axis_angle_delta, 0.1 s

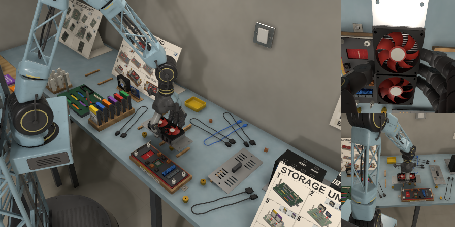R 559 -30 106, 0 -1 -100, 89 45 -1, 70, tips 0 -50 176, 30 43 178, 0 44 178, -30 44 178. Base. Camera 275 -1038 983, 23 76 -61, 96 -28 0

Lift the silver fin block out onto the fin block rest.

position: 1.8 3.5 0.0; rotation: 0.83 -0.49 0.27 0.3; gripper: 5.5; thumb: 0.0 2.4 -0.5; index: 0.0 -1.4 -0.2; middle: 0.0 -1.4 -0.2; ring: 0.0 -1.4 -0.2
base: 0.0 0.0 0.0
